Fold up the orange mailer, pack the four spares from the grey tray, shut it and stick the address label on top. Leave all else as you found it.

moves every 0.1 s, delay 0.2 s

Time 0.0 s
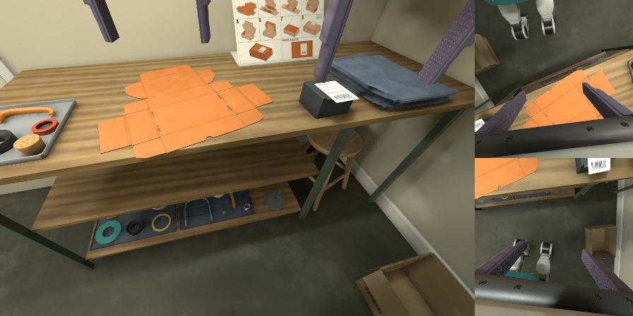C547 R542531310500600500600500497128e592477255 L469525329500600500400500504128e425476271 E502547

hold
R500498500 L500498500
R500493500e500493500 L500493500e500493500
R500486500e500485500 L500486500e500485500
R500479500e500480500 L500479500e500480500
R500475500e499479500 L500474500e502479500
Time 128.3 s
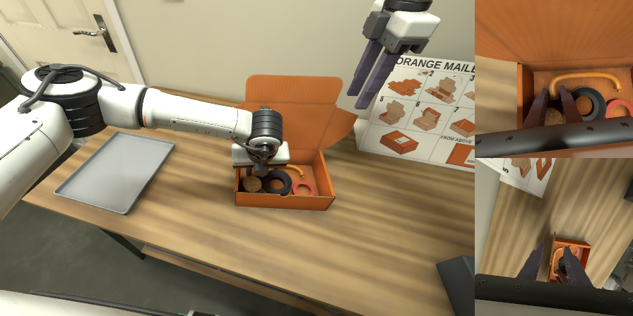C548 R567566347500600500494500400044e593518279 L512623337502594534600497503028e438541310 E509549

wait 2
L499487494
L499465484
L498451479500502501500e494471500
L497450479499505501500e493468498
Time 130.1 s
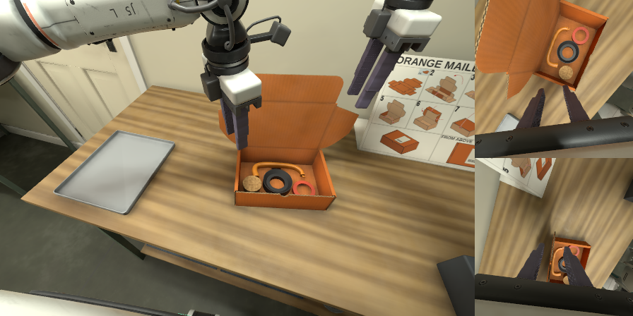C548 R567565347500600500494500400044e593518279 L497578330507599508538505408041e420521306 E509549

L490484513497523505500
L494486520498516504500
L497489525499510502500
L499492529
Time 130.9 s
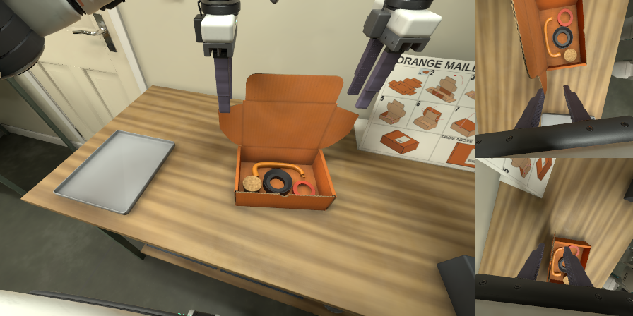C548 R567565347500600500494500400044e593518279 L492566347500600499494500400044e430517307 E509549

hold
hold
R500515500 L499514501
R501529500500501500500 L499529502
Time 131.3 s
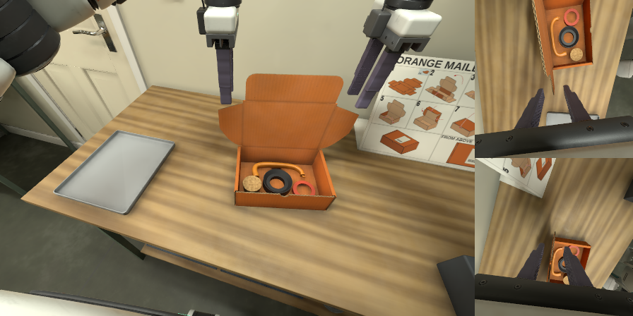C548 R567565347500600500494500400044e593518279 L492565351500600500494500400044e435516307 E509549

R501536500 L500536502
R501532500 L500532501500501500500
R500519500 L500520500
R500506500
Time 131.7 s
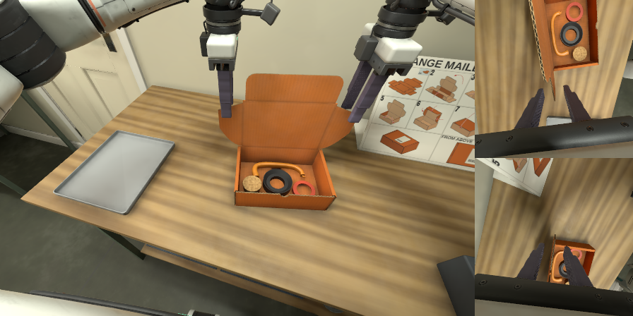C548 R567577347500600500494500400044e595523279 L492577352500600500494500400044e432521308 E509549

L500500500
R500500500500500500493 L500499500500500500493
R500500500
L500500500
R500500500500500500493 L500500500500500500493
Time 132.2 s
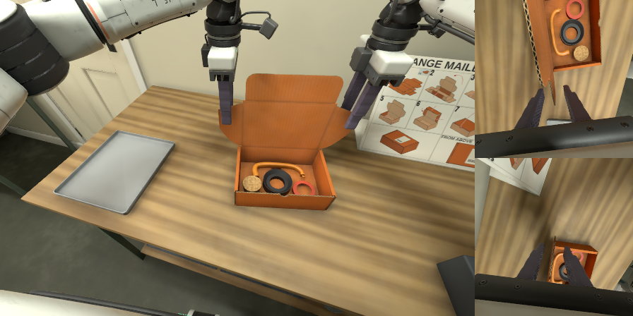C548 R568580347500600500493500400044e596526279 L492580352500600500493500400044e432524308 E509549

hold
R500500500500500500493 L500500500500500500493
hold
R500500500500500500493 L500500500500500500493
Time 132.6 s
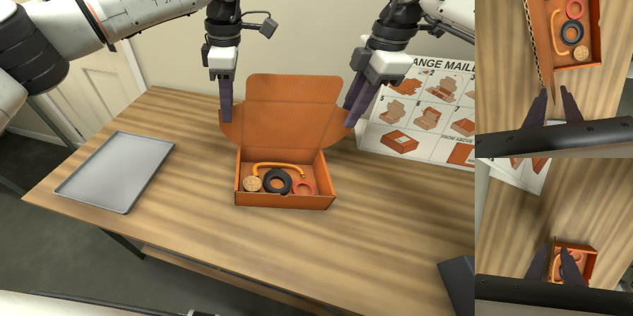C548 R568580347500600500493500400030e596526279 L492580352500600500493500400030e432524308 E509549

hold
R500500500500500500494 L500500500500500500494
hold
R500500500500500500497 L500500500500500500497
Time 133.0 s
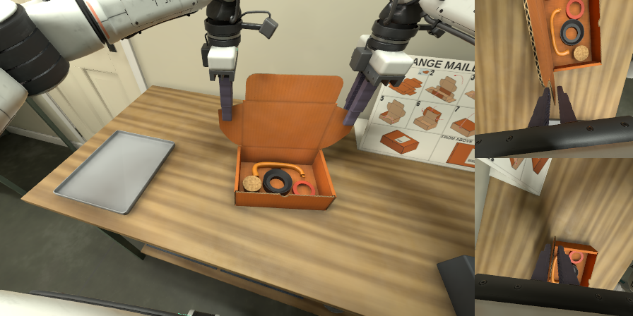C548 R568580347500600500493500400016e596526279 L492580352500600500493500400016e432524308 E509549

hold
R500500500500500500497 L500500500500500500497
hold
hold
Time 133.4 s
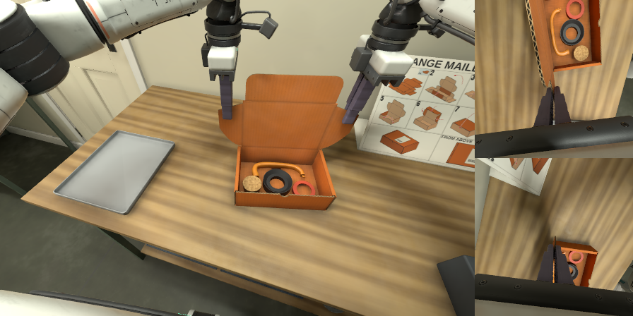C548 R568580347500600500493500400004e596526279 L492580352500600500493500400004e432524308 E509549

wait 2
R496500496500512500504 L498500497500489500504e495496499
R493500492500524500500 L495500494500478500500
R490500490500528500500 L494500493500474500500
R489500490500528500500 L495500493500474500500
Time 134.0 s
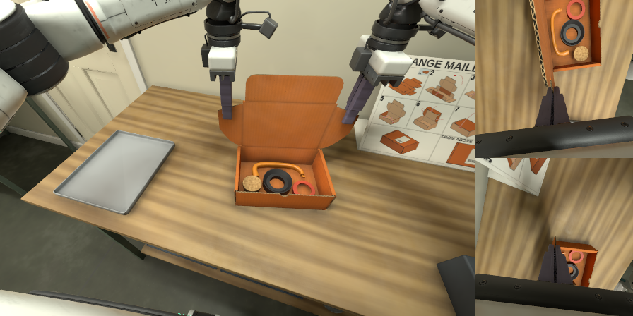C548 R567580347500600500486500401002e597526279 L491580352500600500499500400002e431523308 E509549

R488500491500528500500 L497500493500474500500
R488500491501528501500 L498500493501474500500
R486500490502528501500 L498501492502474499500
R485501490503527501500 L498501492502474499500
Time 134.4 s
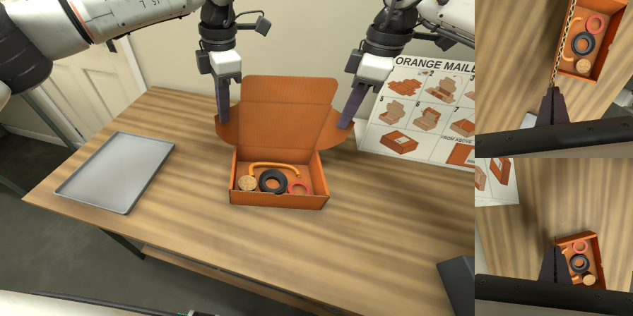C548 R563581342500600501447501415002e599526277 L489580349500600501537501407002e427523308 E509549

R485501490503527501500 L499501492503474499500
R485502491504528502500 L500502492504474498500
R484502491505528502500 L500502492504474497500
R483502492505527502500 L500503492505475497500
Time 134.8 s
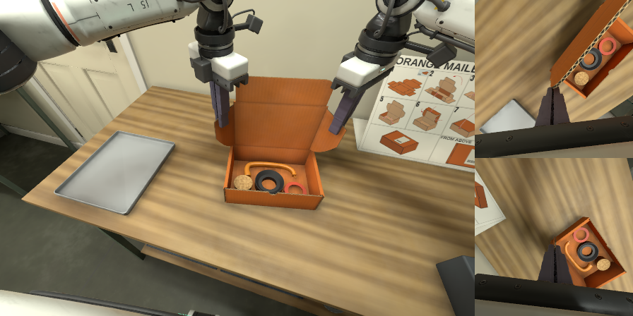C548 R557581338501600505418503443002e601526276 L489581345500600505569503428002e422522307 E509549

R484503492506527503500e503496497 L501503492505475496500
R485504492507527503500 L503504492506475496500
R486504492509526504500 L505505491508475495500
R488506491511524504500 L505507490510476494500
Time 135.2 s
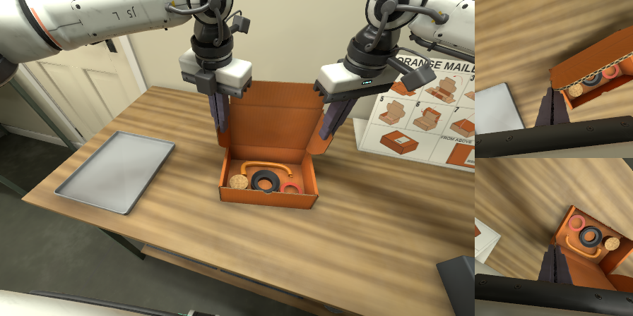C548 R550582335501599513402504481002e603525274 L489582342502599513591504459002e418522306 E509549

R491510489516519503500 L504511487515481493500
R494514487521513501500 L502514486520487494500e490499497
R498518487524507500500 L500518487523493495500e493500498
R500520491525502498500 L499521491525498496500
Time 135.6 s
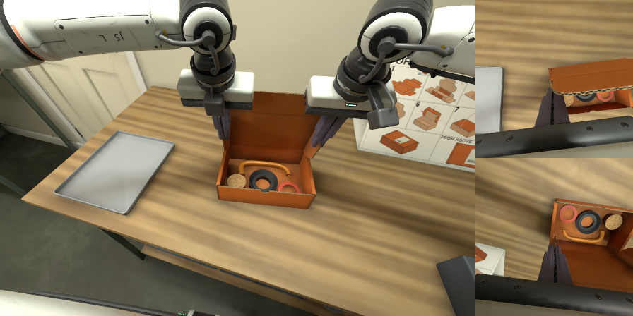C548 R545585331504595530401499516002e607525271 L490585337504595531600499492002e414521304 E509549

R502522498525500496500 L499523497525500498500
R503522504525499496500 L500523504525501499500
R503520509523499496500 L501521510523501499500
R501517512519500497500 L501518513519501498500
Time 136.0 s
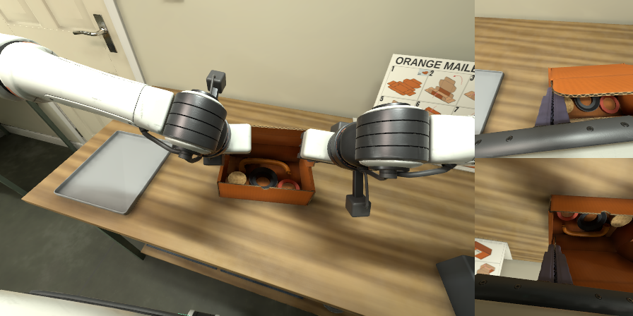C548 R544593327508577564402494519002e612532268 L491593333508577564600494495002e414524305 E509549

R498512512513499498500e481482517 L501512513514500498500
R497509510509499499500e463439529 L502508511509500499500
R501505510506500499500e451429528 L503505510506500499500
R503501507e464455515 L503502506
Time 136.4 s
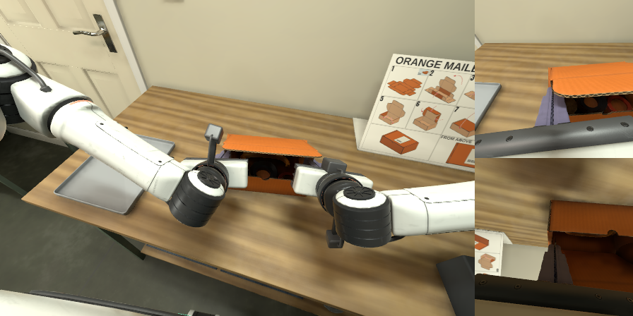C548 R545601331510555583401494516002e608538271 L491601337510555583599494491002e419534308 E509549

R503499504501500499500e486482504
Re496496501
L500499500501500500500
L500500500
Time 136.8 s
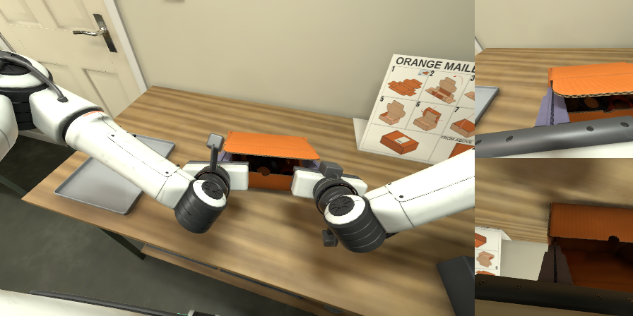C548 R546603333510550586401494515002e595519278 L492602340511550586599494491002e421536308 E509549

hold
hold
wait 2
R500499500
hold
